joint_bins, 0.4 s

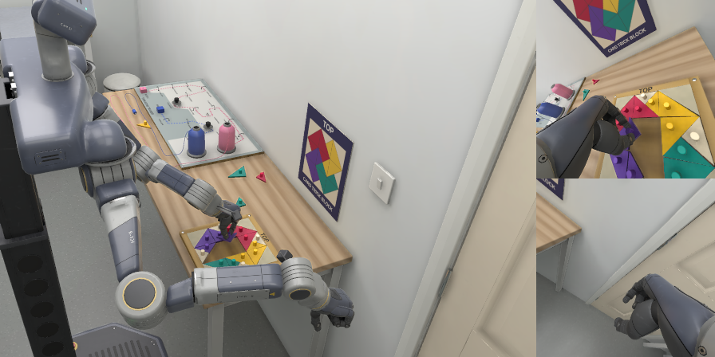R joints 87 69 -79 71 80 -58 -23, 476 -560 143, 0 0 -100, 100 0 0, 18, tips 15 24 125, 15 70 126, 7 43 74, -10 40 66, -22 39 60. L joints -28 39 -47 73 -10 -106 95, 424 -102 58, 0 0 -100, -86 -51 0, 1, tips 15 -35 124, 16 -58 126, 6 -44 66, -10 -41 59, -21 -40 53. Torso joints 660. Base. Camera -54 -1153 1094, 40 71 -58, 89 -44 8

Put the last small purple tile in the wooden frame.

128 128 128 128 128 128 128 47 128 128 128 128 128 128 128 128 128 128 128 128 128 128 128 126 128 128 120 130 129 136 0 128 128 128 128 128 128 128 128 128 128 128 128 128 128 128 128 128 128 128
